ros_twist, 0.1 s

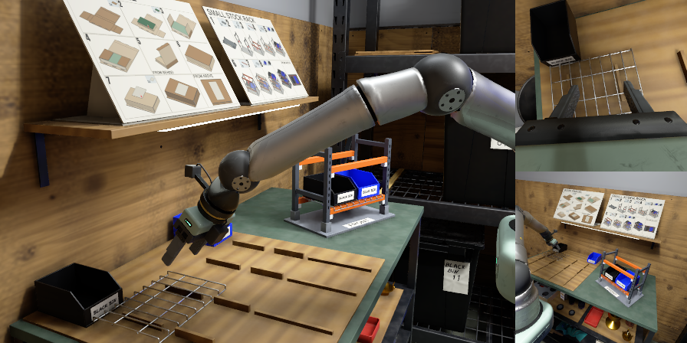R 697 406 962, 60 1 -80, -9 -99 -8, 69. Base. Camera 176 1080 1319, 45 -86 -22, -89 -46 0

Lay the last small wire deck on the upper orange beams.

twist: {linear: {x: -0.002, y: 0.073, z: -0.083}, angular: {x: -0.23, y: -0.02, z: 0.25}}
gripper: {position: 0.069}
cmd_vel: {linear: {x: 0.000, y: 0.000}, angular: {z: 0.00}}
